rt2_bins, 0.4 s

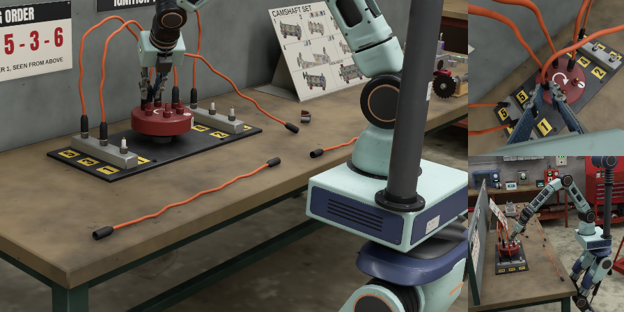R 650 53 153, 51 -29 -81, -50 -87 0, 17. Base. Camera -655 1306 659, 60 -72 -35, -76 -65 5

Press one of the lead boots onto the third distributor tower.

0 128 128 114 128 128 128 255 128 128 128
